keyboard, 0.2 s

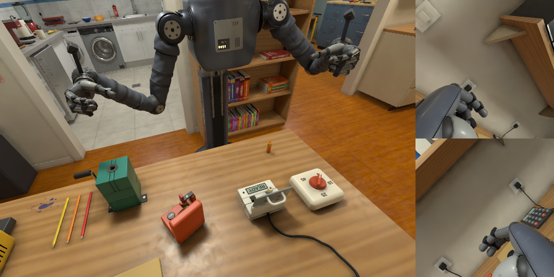R -297 216 449, 91 8 -42, -41 -4 -91, 53, tips 15 11 124, 24 78 125, 6 79 125, -10 40 66, -22 39 60. L 305 176 534, -92 -2 -39, -39 9 92, 27, tips 15 -17 124, 15 -75 125, 6 -44 74, -10 -40 66, -21 -39 60. Camera 513, -4 63 77, 100 7 0

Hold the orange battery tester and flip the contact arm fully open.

R> d24 f13 s26 k1 q5 j4 x7 thumb 0 -2 0 index 0 -4 0 L> a27 f12 s18 i2 e1 l3 x11 thumb 0 -5 0
